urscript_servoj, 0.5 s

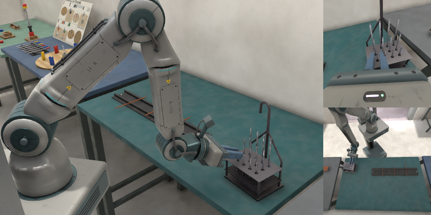R joints 69 44 4 134 -14 -63 -2, 323 -471 901, 56 -71 -42, -79 -62 0, 13. Torso joints 547. Base. Camera -561 -548 1522, 84 28 -46, 28 -96 -7
servoj([1.2098, 0.7706, 0.0640, 2.3393, -0.2389, -1.0920, -0.0430])
rq_move(224)
set_torso([0.547])
set_base([0.000, 0.000, 0.0000])

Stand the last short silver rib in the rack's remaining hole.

servoj([1.2235, 0.5735, 0.0560, 2.4631, -0.2693, -0.9525, -0.0054])
rq_move(162)
set_base([0.000, 0.000, 0.0002])
